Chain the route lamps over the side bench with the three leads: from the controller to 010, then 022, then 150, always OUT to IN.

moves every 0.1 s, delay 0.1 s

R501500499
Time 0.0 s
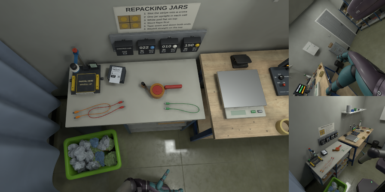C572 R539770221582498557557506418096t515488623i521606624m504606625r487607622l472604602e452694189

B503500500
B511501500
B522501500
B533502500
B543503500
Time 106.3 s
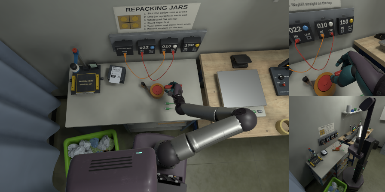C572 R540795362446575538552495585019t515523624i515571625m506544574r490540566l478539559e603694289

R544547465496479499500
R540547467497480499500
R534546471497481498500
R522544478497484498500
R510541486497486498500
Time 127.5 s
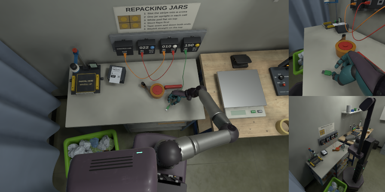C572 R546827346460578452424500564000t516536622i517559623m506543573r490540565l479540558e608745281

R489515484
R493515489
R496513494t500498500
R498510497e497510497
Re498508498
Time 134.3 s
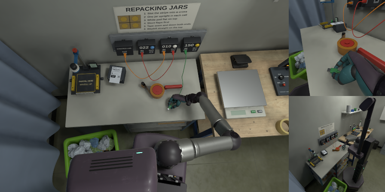C572 R547827341454578457432500573004t515532624i516558625m506545563r490542556l478542551e610746272

R537451497500525500500i502487496e511469448
R539448497500528500500e509464443
R537446498500531501500e505463442
R532443499500533501500e501459445
R524441500500534501500
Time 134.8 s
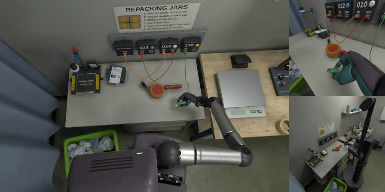C572 R560808341442578475460500592004t515533624i516559626m506545563r489543555l478542550e614733253

R513440502500535501500
R502441505500536501500
R491442507500537501500
R481444510500538501500
R472448515500537501500
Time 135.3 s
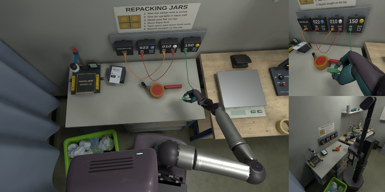C572 R564785344436577504506500600004t515533624i516559626m506545563r489543555l478542550e612711237

R463452521501537501500e460386554
R457460527501536501500e445389579
R453468532501535501500e432402595
R452475536501534500500t502513496i502486494e427424600
R452482538502533500500e428448597
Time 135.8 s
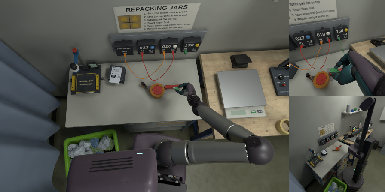C572 R549769354444576532551501586004t515533624i516559626m506545563r489543555l478542550e598670257

R453487540501532499500t502516495i503483493e431468592
R451493542501532499500t501514496i502486495e433485589
R449496546501532499500t502516495i503483494e436500586
R447501548500532499500t502519493i503481492e439514584
R447505550500532500500t502522492i504478491e442526580
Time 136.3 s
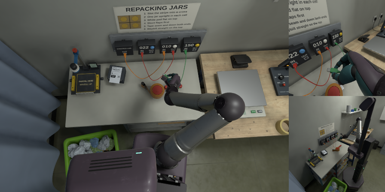C572 R532765372462575554582500558004t516533624i516558625m506545563r489544555l478542550e573657292

R450511551499532500500t503525490i505476489e445537576
R455517551499531500500t502522491i504477490e447546571
R462522550499529500500t502520493i504480492
R470526549499527500500t501511497i502487496
R478527546500523500500i499487495
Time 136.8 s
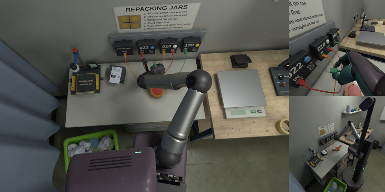C572 R516770393486575564598500521003t515533624i521558626m506545563r489544555l478542550e553670321

R485525543500519500500t503511497
R491521537501514500500t504513496
R495516531501509500500
R497511523500505500500
R499506516500503500500
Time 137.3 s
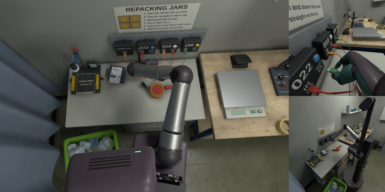C572 R511779409501575566600500499004t517532624i516558625m506545563r489544555l478542550e540686334

R500503509
hold
Rt500513496i502488496
hold
hold
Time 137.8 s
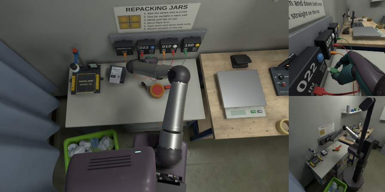C572 R511781412502576565600500497004t517532624i516558625m506545563r489544555l478542550e538690336

hold
hold
R502499498
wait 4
R501499501500499500500
R502498503500498499500
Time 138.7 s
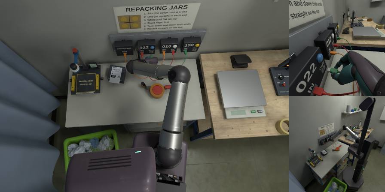C572 R511781412502576565600500497004t516532624i516558625m506545563r489544555l478542550e538690336

R502498506499497499500
R502498508499496498500
R501498510
R501499510499497499500
R501499508
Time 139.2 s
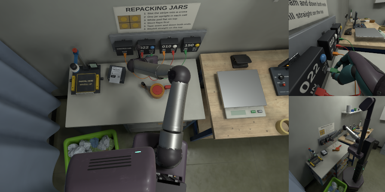C572 R511780415501576565600498501004t516532624i516558625m506545563r489544555l478542550e538690336

R501499505500499500500
hold
hold
Rt501514496i502486495
Rt502517495i503483494
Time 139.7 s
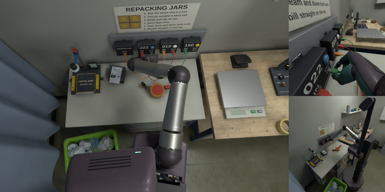C572 R511780417500576564600498502004t515532624i516558626m506545563r489544555l478542550e538691336

Rt502520493i503481492
Rt503522492i504478491
Rt503524490i505475488
R500499500t504527489i506473487
R500500501501501500500i505473487
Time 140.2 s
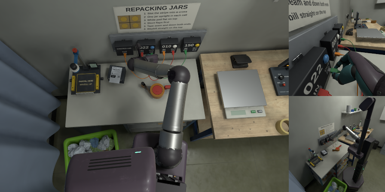C572 R511780417500576564600498502003t515533624i516558625m506545563r489544555l478542550e538691336

R499500503501503500500
R498500505502505500500
R498500506502506500500
R498500505502505500500
R499500505502504500500
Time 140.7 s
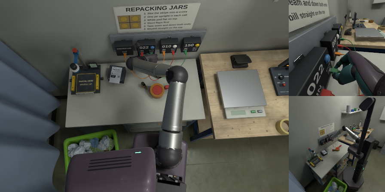C572 R511781418504575566600498497003t515534624i516558625m506545563r489544555l478542550e536692337

R499500504
hold
hold
hold
R500500502t503515495i503484494
R500500501t500501500i500498500
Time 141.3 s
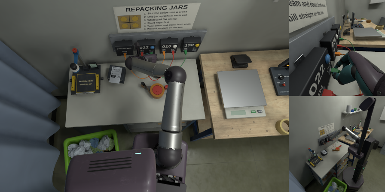C572 R511780419506575566600497494003t514534623i516559626m506545563r489544555l478542550e534694338

R500500500t500498500i500502500
R501500499t500496500i499503499
Rt501493500i500506499m500500502r500499502l500499501
R501499496t501493500i499506499m500498504r500499504l500499503
R501498495501500500500t501497501m500498508r501496505l501498506
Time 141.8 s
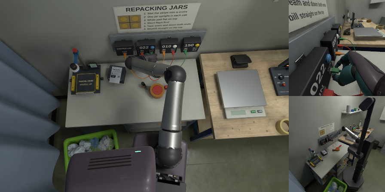C572 R510781419505575566600498495011t514529624i515564625m506545564r490543556l478541551e534694338

R501499494503500501500i500501500m500499504r500498506l501499504
R502500493505501501500m500500502r500500504
R502501491507501501500m500500502r500500504l501499503
R502502489509501501500r500500502
R501502488509501501500r500499503l501499503
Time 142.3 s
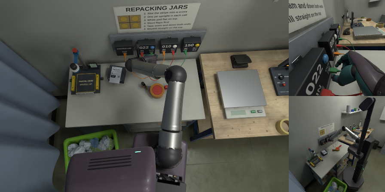C572 R511781417505571570600499494013t514527625i515567625m506543570r490541564l479539557e534693338

R501501489508501501500m500500502l500500502
R501500492507501501500m500500502
R501500494m500500502
Rm500500502
hold
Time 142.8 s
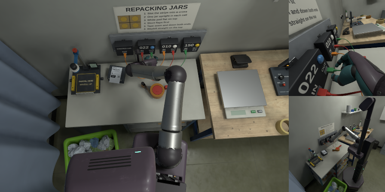C572 R511781414505564576600500493012t514527625i515567625m506543572r490540566l478539559e534692338

Rm500501502
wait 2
Rt501506500i500496500
R501500499
Ri500496500
Rt500505500i500496500
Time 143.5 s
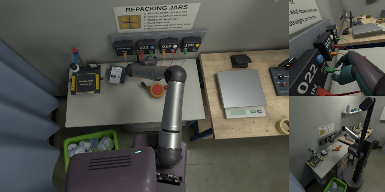C572 R511781414506564577600500493008t515531625i515564625m506544574r490540566l478539560e534693338

Rt500504500i500496500
Rt499505500i500495500
R501499499t500505500i501495500
Rt500500499
Rt501509497i501492497m500500499r500500499l501500499
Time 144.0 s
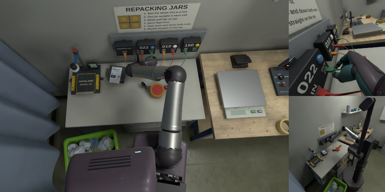C572 R511781414505564577600500493000t515537625i516559626m506544574r490540566l478539560e534693338

Rt502515494i502486494m500500497r500500497l501500497
Rt502518493i503484493
Rt503517494i503484494m500500497r500500497
Rm500500497r500500497l501500497
Rt503518493i503483493m500500497
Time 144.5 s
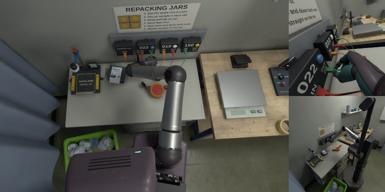C572 R511782414505564577600500493000t514540623i517557625m506544572r490540563l479539557e534693338

Rt503521491i503479491m500500497r500500497
Rt503524489i503476488m500500497r500501497l500500498
Rt503526487i502474486m500500497l500500498
R500499500t504528486i503472485m500500497r500501497l500501498
Rm500500497
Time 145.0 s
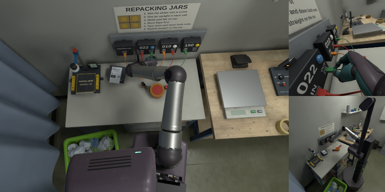C572 R511781414506564577600500492000t514541623i517556625m506544567r490540559l479539553e534693338

Rt505527487m500500497r500501498l500501499
hold
hold
R498499502m500501499r499501499l500501499
R496499504
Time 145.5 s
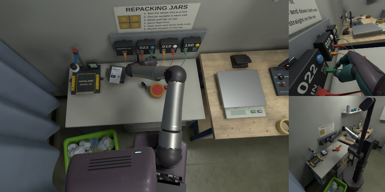C572 R511781414506564577600500492000t514541623i517556625m507544563r490541557l479540552e534693338

R495499507500500500500
R494499509
R494499511
R494499512
R493499510
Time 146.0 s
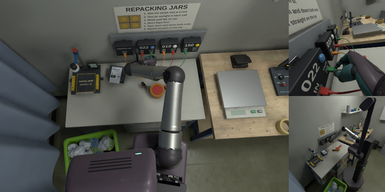C572 R509782415507564576600500492000t513542623i517557625m507545562r490542556l478541551e533694338

R492499509
R492499509
R492499510
R492499509
hold
